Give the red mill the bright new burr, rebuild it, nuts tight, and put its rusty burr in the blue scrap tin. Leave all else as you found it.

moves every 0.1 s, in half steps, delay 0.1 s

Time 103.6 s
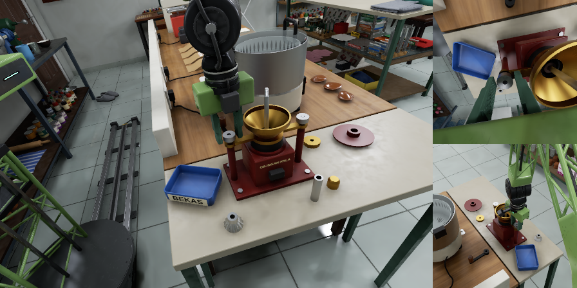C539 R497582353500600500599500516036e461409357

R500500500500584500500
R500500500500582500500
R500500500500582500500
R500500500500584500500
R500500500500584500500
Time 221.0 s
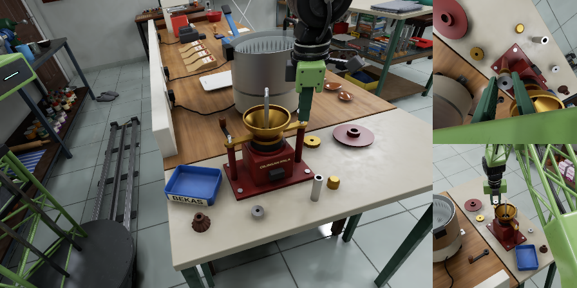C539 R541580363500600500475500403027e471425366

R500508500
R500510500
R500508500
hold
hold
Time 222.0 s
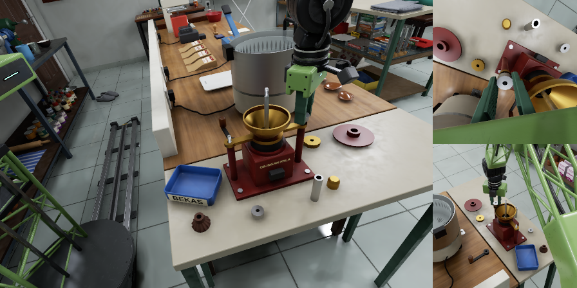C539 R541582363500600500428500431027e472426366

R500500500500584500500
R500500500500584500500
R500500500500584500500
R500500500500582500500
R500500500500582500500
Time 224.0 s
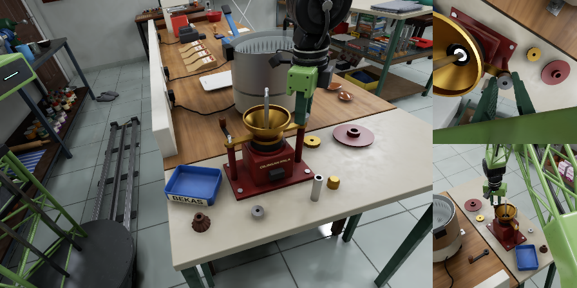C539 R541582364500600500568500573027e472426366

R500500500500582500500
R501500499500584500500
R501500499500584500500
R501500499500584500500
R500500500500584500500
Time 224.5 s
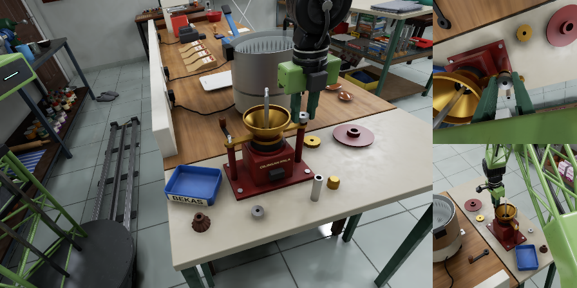C539 R541582364500600500600500505027e472426366

R500500500500582500500
R499500499500582500500
R500500497500584500500
R499500499500584500500
R499500499500584500500
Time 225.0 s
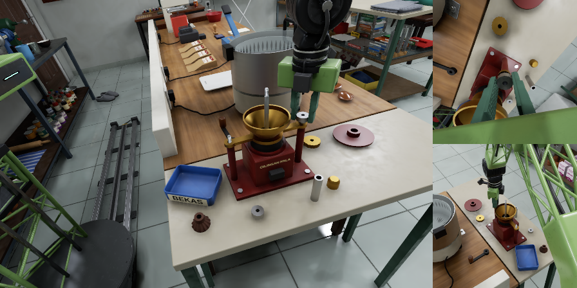C539 R541582364500600500575500434027e472426366

R499500499500584500500
R499500499500582500500
R499500499500572500500
R499500499500542500500
hold
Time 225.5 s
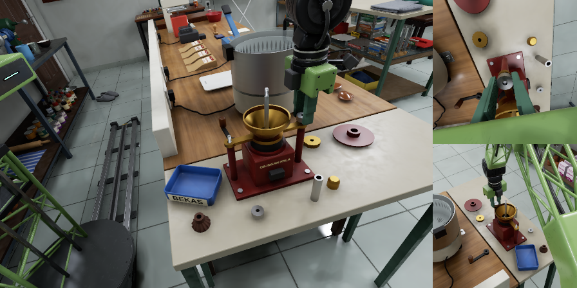C539 R541582364500600500520500402027e472426366

R499500499501502501500
hold
hold
R500502500500500500510
R500502500500500500509
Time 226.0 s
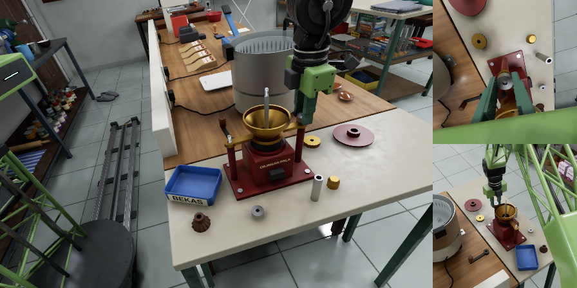C539 R541583364500600500519500402031e472427366

R500500500
hold
R500500500500488500500
R500500500500458500500
R500500500500430500500
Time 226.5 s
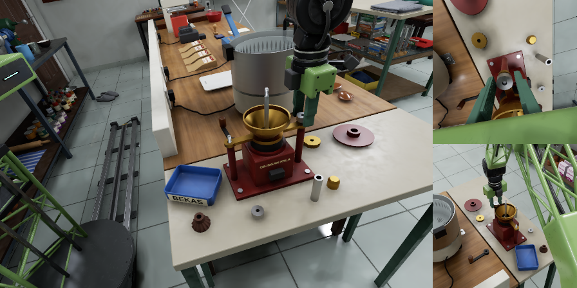C539 R541583363500600500532500405036e472427366

R500500500500418500500
R500500500500418500500
R500500500500418500500
R500500500500416500500
R500500500500416500500
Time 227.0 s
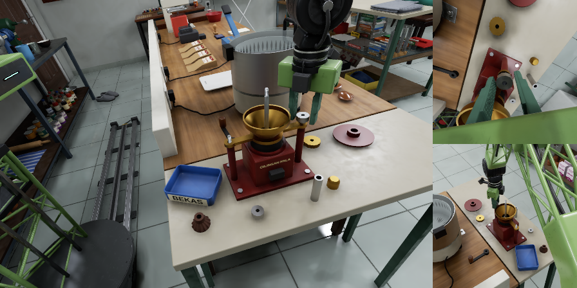C539 R541582363500600500589500454036e472427366

R500500500500418500500
R500500500500418500500
R500500500500416500500
R500500500500416500500
R499500501500416500500
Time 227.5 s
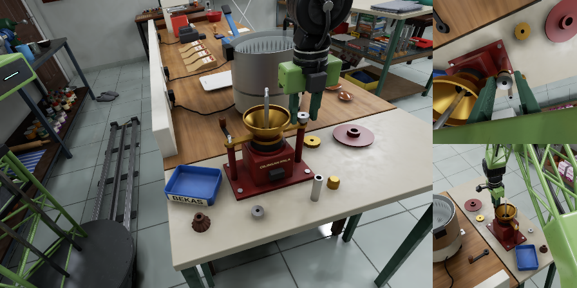C539 R541583363500600500596500529036e472427366

R500500500500418500500
R500500500500418500500
R500500500500416500500
R500500500500416500500
R500500500500418500500
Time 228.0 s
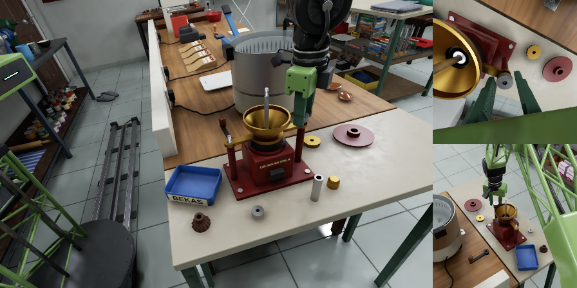C539 R541583364500600500549500587036e472427366

R500500500500418500500
R500500500500416500500
R500500500500416500500
R500500500500418500500
R500500500500418500500
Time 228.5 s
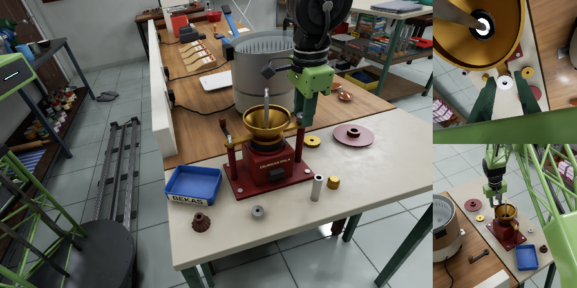C539 R541582364500600500474500597036e472427366

R500500500500416500500
R500500500500416500500
R500500500500418500500
R500500500500418500500
R500500500500416500500
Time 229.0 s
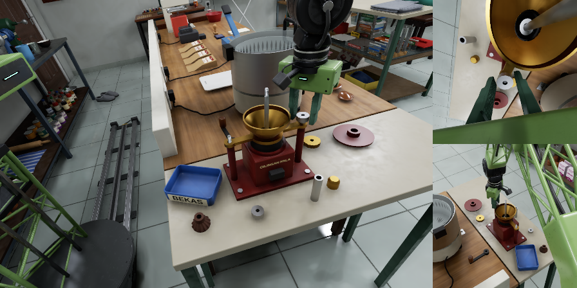C539 R541583364500600500414500552036e472427366

R500500500500416500500
R500500500500416500500
R500500500500418500500
R500500500500418500500
R500500500500416500500
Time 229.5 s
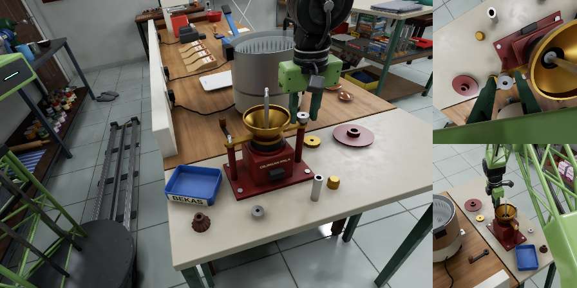C539 R541582364500600500403500477036e472427366

R500502500500416500500
R500500500500418500500
R500500500500418500500
R500500500500416500500
R500500500500416500500
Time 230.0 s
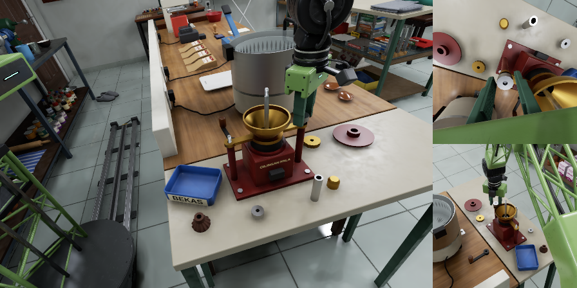C539 R541583364499600500447500415036e472427366

R500500500500432500484
R500500500501466499500
hold
R500500500500500500500
hold
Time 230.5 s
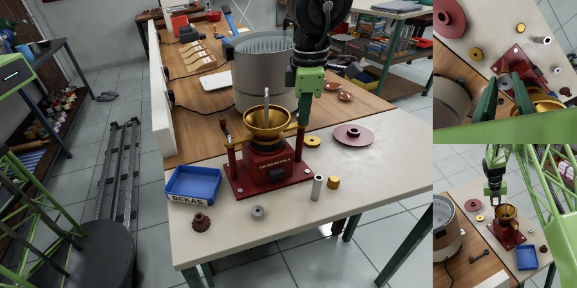C539 R541583364500600500475500403027e472427366

R500500500500500500492
hold
hold
R500500500500534500500
R500500500500568500500
R500500500500582500500
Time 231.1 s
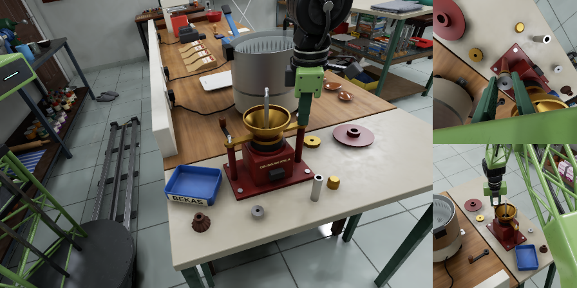C539 R541583364500600500459500409027e472427366

R500500500500584500500
R500500500500584500500
R500500500500584500500
R500500500500584500500
R500500500500584500500
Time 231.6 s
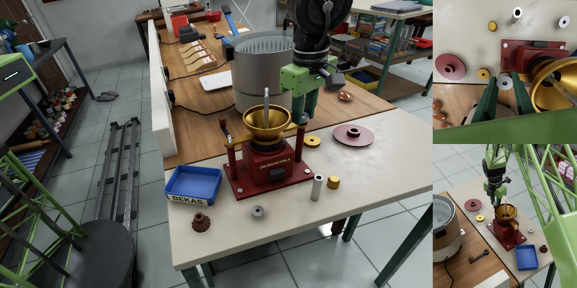C539 R541583363500600500407500463027e472427366

R500500500500582500500
R500500500500582500500
R500500500500584500500
R500500500500584500500
R500500500500584500500
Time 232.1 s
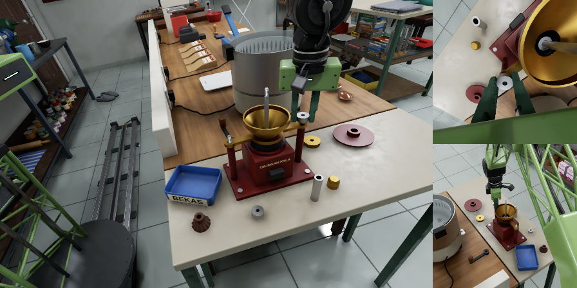C539 R541583363500600500408500539027e472427366

R500500500500584500500
R500500500500584500500
R500500500500582500500
R500500500500582500500
R500500500500584500500
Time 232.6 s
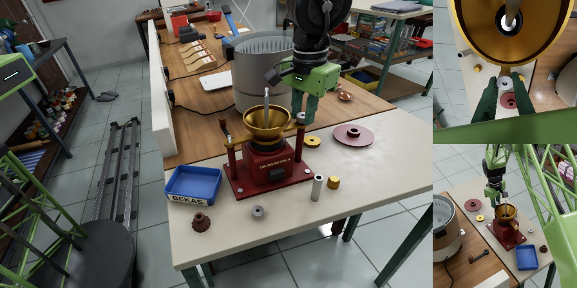C539 R541583364500600500461500592027e472427366

R500500500500584500500
R500500500500584500500
R500500500500584500500
R500500500500582500500
R500500500500582500500
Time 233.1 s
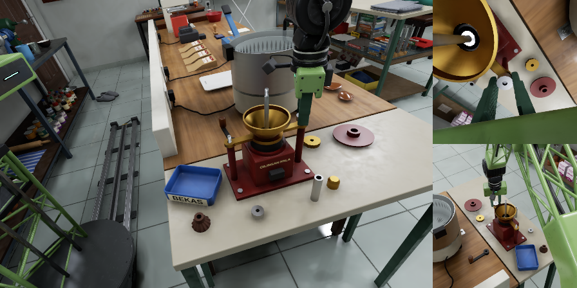C539 R541583364500600500536500593027e472427366

R500500500500584500500
R501500499500584500500
R501500499500584500500
R501500499500584500500
R500500500500582500500
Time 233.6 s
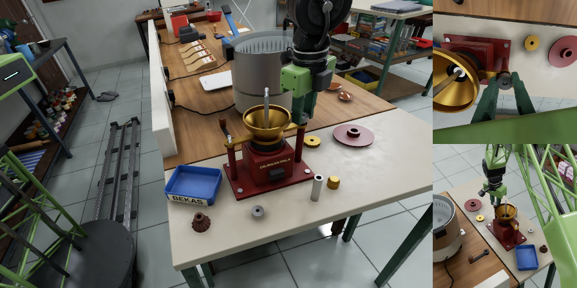C539 R541583364500600500591500541027e472427366

R500500500500582500500
R500500500500584500500
R501500499500584500500
R500500500500584500500
R500500500500584500500
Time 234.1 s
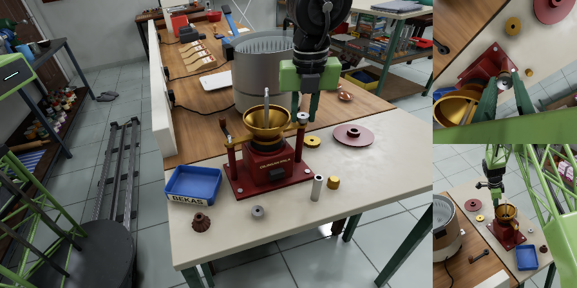C539 R541583364500600500594500466027e472427366

R500500500500584500500
R499500499500582500500
R499500499500582500500
R499500499500584500500
R500500500500574500500
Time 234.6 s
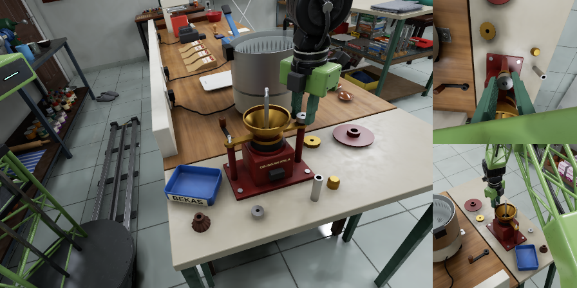C539 R541583364500600500544500410027e472427366

R500500500500542500500
R500500500500514500500
hold
hold
R500500500500500500510
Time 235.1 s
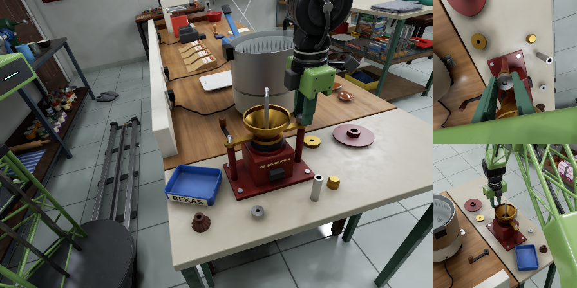C539 R541583364500600500518500402027e472427366

R500500500500500500509
hold
hold
R500500500500490500500
R500500500500458500500
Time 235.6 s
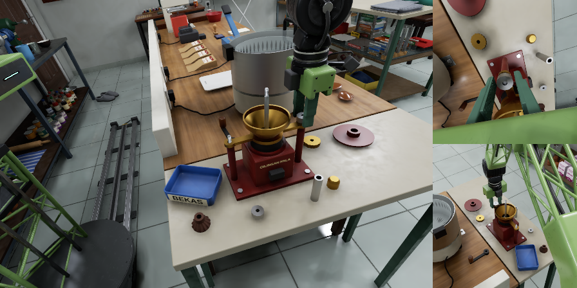C539 R541583364500600500521500402036e472427366

R500500500500430500500
R500500500500418500500
R500500500500416500500
R500500500500416500500
R500500500500418500500
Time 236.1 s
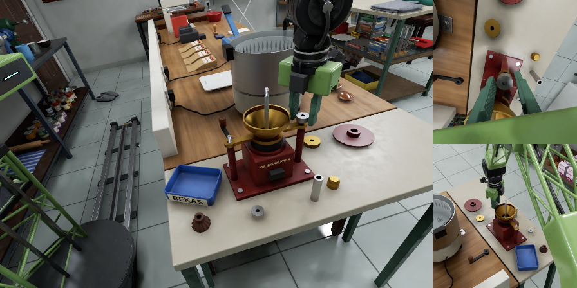C539 R541583364500600500580500440036e472427366

R500500500500418500500
R500500500500416500500
R500500500500416500500
R500500500500418500500
R500500500500418500500
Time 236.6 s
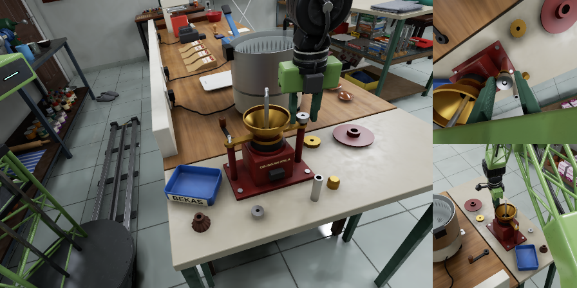C539 R541583364500600500599500513036e472427366

R500498500500416500500
R500498500500416500500
R499500499500416500500
R500502500500418500500
R500500500500418500500
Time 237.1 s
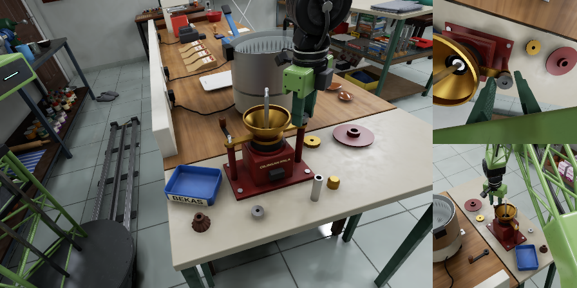C539 R541583363500600500562500578036e472427366

R500500500500416500500
R500500500500416500500
R500500500500418500500
R500500500500418500500
R500500500500416500500
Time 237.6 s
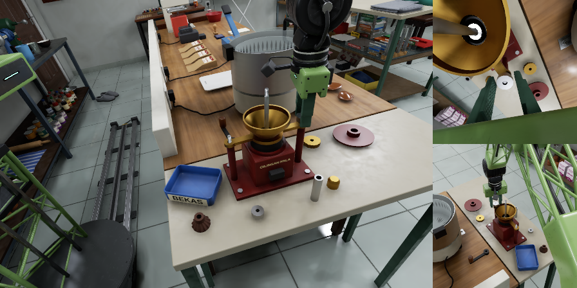C539 R541583363500600500490500600036e472427366

R500500500500416500500
R500500500500416500500
R500498500500416500500
R500500500500418500500
R500500500500418500500
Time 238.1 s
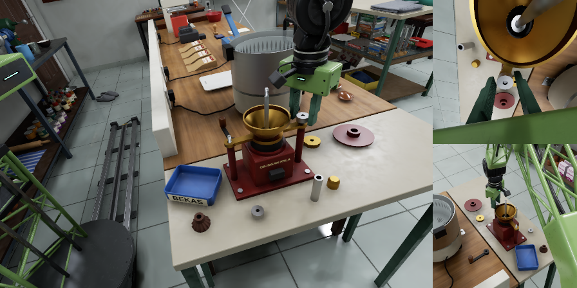C539 R541583363500600500423500564036e472427366

R500500500500416500500
R500500500500416500500
R500500500500418500500
R500500500500418500500
R500500500500416500500
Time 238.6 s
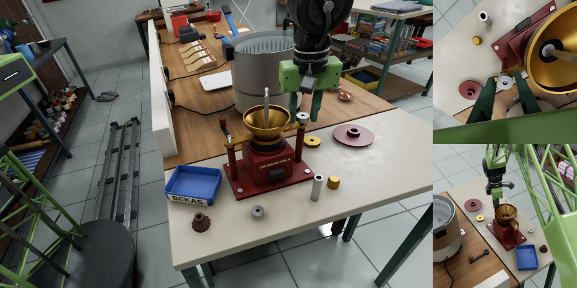C539 R541583363500600500400500493036e472427366

R500500500500416500500
R500500500500416500500
R500500500500418500500
R500500500500418500500
R500500500500416500500
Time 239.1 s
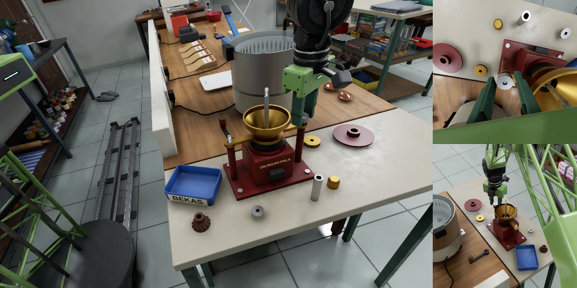C539 R541583363499600500434500425036e472427366

R500500500501416499500
R500500500501432499484
R500500500500466500500
hold
R500500500500500500500
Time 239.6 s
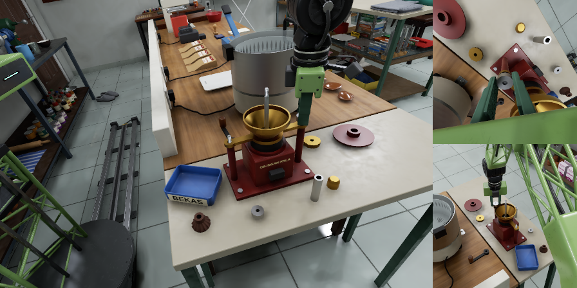C539 R541583364500600500475500403028e472427366

hold
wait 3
R500500500500534500500
R500500500500568500500
R500500500500582500500
R500500500500584500500
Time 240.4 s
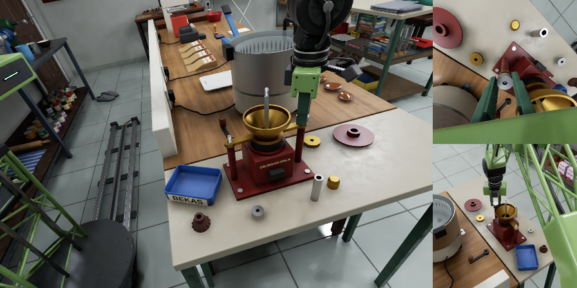C539 R541583364500600500446500416027e472427366

R500500500500584500500
R500500500500582500500
R500500500500582500500
R500500500500584500500
R500500500500584500500
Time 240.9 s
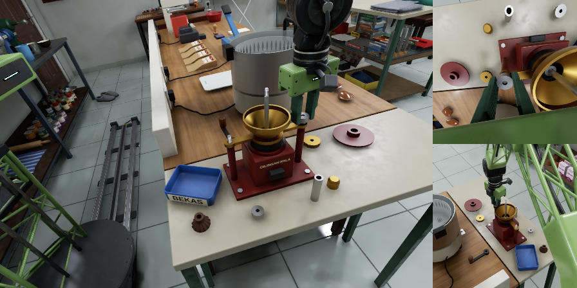C539 R541583363500600500403500478027e472427366

R500500500500584500500
R500500500500584500500
R500500500500584500500
R500500500500582500500
R500500500500582500500
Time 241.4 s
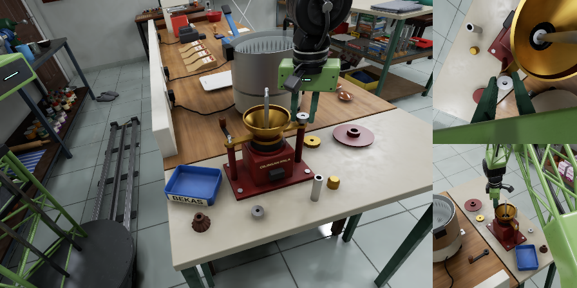C539 R541583363500600500415500553027e472427366

R500500500500584500500
R500500500500584500500
R500500500500584500500
R500500500500584500500
R500500500500582500500
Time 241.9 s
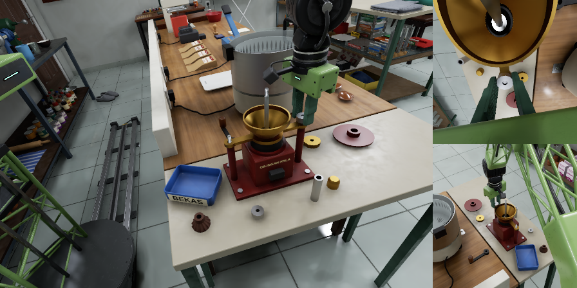C539 R541583364500600500476500597027e472427366

R500500500500582500500
R500500500500584500500
R500500500500584500500
R500500500500584500500
R500500500500584500500
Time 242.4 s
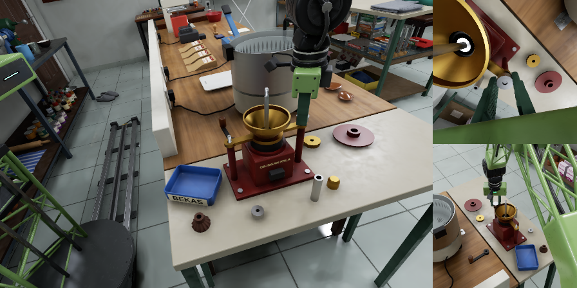C539 R541583364500600500550500587027e472427366

R500500500500584500500
R500500500500582500500
R500500500500582500500
R500500500500584500500
R500500500500584500500
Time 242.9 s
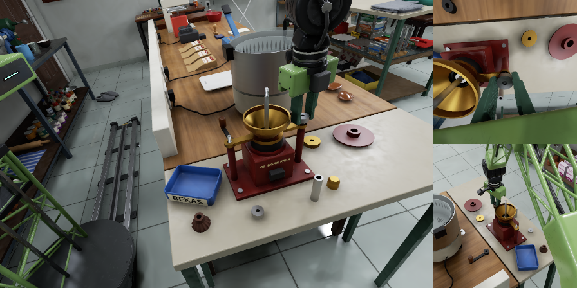C539 R541583364500600500596500527027e472427366

R500500500500584500500
R500500500500584500500
R500500500500582500500
R500500500500582500500
R500500500500584500500
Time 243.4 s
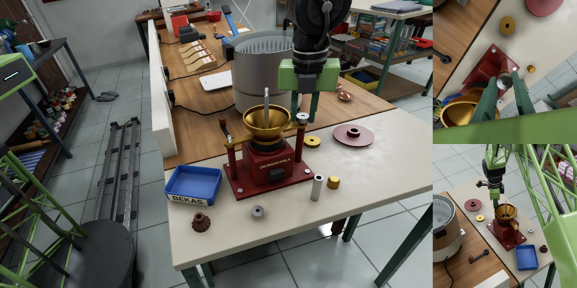C539 R541583364500600500588500452027e472427366

R500500500500584500500
R500500500500584500500
R500500500500584500500
R500500500500572500500
R500500500500542500500
